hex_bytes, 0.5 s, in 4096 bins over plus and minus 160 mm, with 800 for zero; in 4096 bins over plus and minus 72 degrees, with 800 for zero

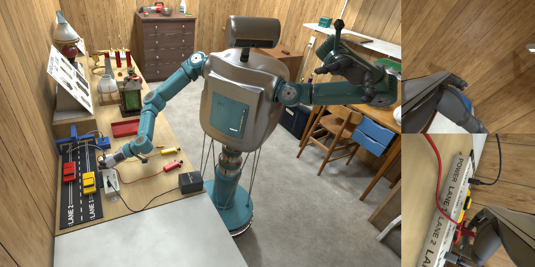R -396 803 822, -73 52 43, -52 -3 -85, 2, tips 18 34 106, 19 56 109, 7 45 62. L 347 213 522, -71 7 -71, -71 -14 69, 96, tips 15 12 123, 21 -106 124, 4 -106 125. Base. Camera 871, 4 59 80, 100 -7 0

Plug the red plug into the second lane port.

8538038457FF7ED7FDFFF800800800800800800800800800800800800800800800000800800800800800800800800800800800800
